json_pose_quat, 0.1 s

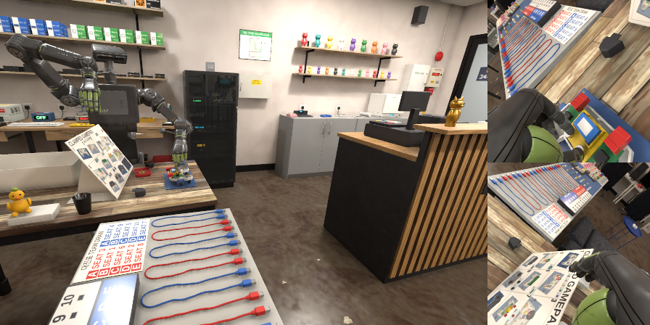R 424 -44 1106, 0 0 -100, 100 0 0, 96, tips 15 -12 123, 21 106 124, 4 106 125, -13 107 122, -28 104 102. L 570 301 824, 0 1 -100, -95 31 1, 9, tips 15 -29 124, 15 -63 125, 6 -44 74, -10 -40 66, -22 -39 59. Base. Camera 1747 137 1244, -86 40 -32, 41 91 4
{"right": {"position": [0.424, -0.044, 1.106], "rotation": [0.000, 0.707, 0.707, -0.001], "gripper": 0.096, "thumb": [0.015, -0.012, 0.123], "index": [0.021, 0.106, 0.124], "middle": [0.004, 0.106, 0.125], "ring": [-0.013, 0.107, 0.122], "little": [-0.028, 0.104, 0.102]}, "left": {"position": [0.570, 0.301, 0.824], "rotation": [0.000, -0.588, 0.809, 0.004], "gripper": 0.009, "thumb": [0.015, -0.029, 0.124], "index": [0.015, -0.063, 0.125], "middle": [0.006, -0.044, 0.074], "ring": [-0.010, -0.040, 0.066], "little": [-0.022, -0.039, 0.059]}, "base": [0.000, 0.000, 0.000]}

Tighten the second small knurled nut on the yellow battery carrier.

{"left": {"position": [0.569, 0.303, 0.824], "rotation": [0.000, -0.574, 0.819, 0.004], "gripper": 0.010, "thumb": [0.015, -0.028, 0.125], "index": [0.015, -0.064, 0.126], "little": [-0.021, -0.039, 0.059]}}
